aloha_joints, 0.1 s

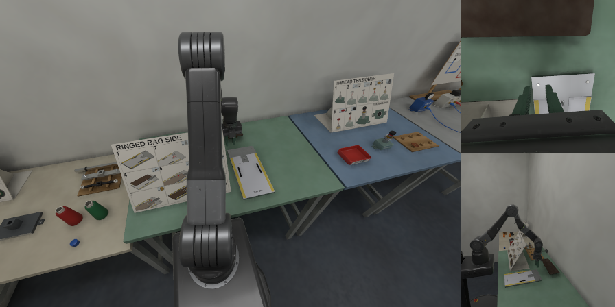R joints 13 50 81 0 48 -14, 569 -182 71, 0 0 -100, 3 -100 0, 27. Torso joints 529. Base. Head -14 47. Camera -90 -20 721, 66 -16 -73, -24 -97 0
[0.221, 0.880, 1.420, -0.006, 0.841, -0.244, 0.24, 0.529, 0.000, 0.000, 0.000, -0.244, 0.821]

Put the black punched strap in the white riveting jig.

[0.138, 0.898, 1.374, 0.006, 0.868, -0.143, 0.27, 0.529, 0.000, 0.000, 0.000, -0.245, 0.820]
